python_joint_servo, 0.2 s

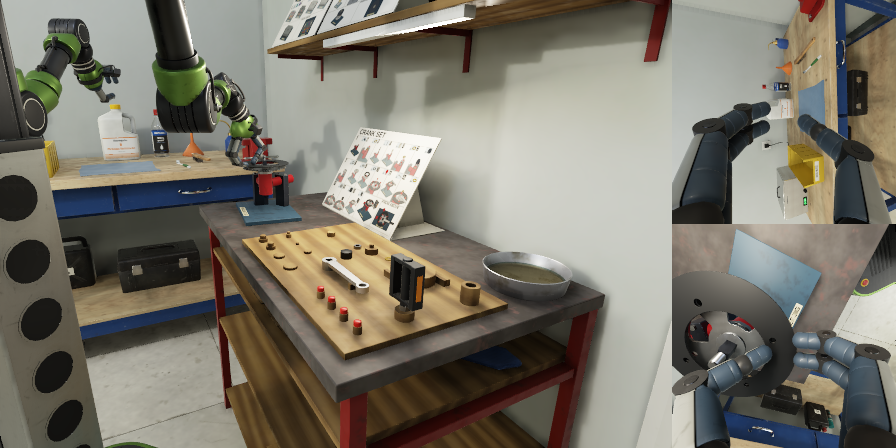R joints -22 17 85 -31 -72 -132, 612 -67 1013, 5 -2 -100, -91 40 -6, 20, tips 0 -21 130, 12 17 131, -12 16 131. L joints 20 8 124 0 -99 0, 610 414 1241, 90 33 -30, -29 -10 -95, 30, tips 0 24 145, 12 -23 146, -12 -23 146. Torso joints 802. Base. Camera -504 -705 1223, 91 29 -30, 31 -95 1
right.servo_j([-0.389, 0.302, 1.480, -0.546, -1.253, -2.306])
right.gripper.move(0.020)
right.move_thumb(0.000, -0.021, 0.130)
right.move_index(0.012, 0.017, 0.131)
right.move_middle(-0.012, 0.016, 0.131)
left.servo_j([0.348, 0.138, 2.161, -0.003, -1.733, -0.003])
left.gripper.move(0.030)
left.move_thumb(0.000, 0.024, 0.145)
left.move_index(0.012, -0.023, 0.146)
left.move_middle(-0.012, -0.023, 0.146)
torso.move(0.802)
base.move(0.000, 0.000, 0.000)

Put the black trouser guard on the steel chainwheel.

right.servo_j([-0.390, 0.299, 1.474, -0.549, -1.245, -2.300])
right.gripper.move(0.006)
right.move_thumb(0.000, -0.008, 0.123)
right.move_index(0.012, 0.008, 0.127)
right.move_middle(-0.012, 0.008, 0.126)
